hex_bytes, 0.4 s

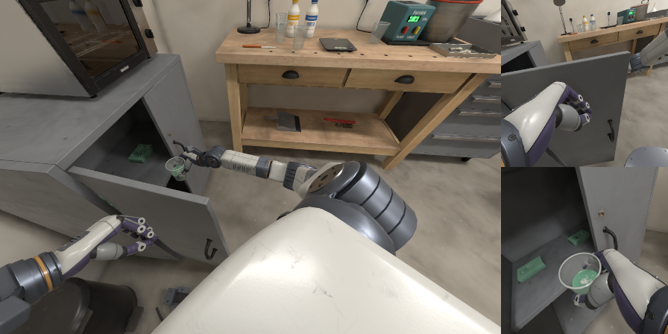R -325 584 466, -69 62 -37, -47 0 88, 56, tips 15 14 125, 21 84 126, 4 85 125, -13 83 121, -28 82 109. L -228 393 116, 52 84 15, -7 22 -97, 0, tips 14 -42 123, 22 -51 126, 4 -52 124, -12 -51 122, -28 -53 109. Base. Camera 1175, 0 77 64, 100 0 0

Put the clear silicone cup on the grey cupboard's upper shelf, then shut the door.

A328F3C368987FF77291E800800800800800800800800800800800800800800800800800800800800800FFF800800800800800800800800800800800800800800800800800800
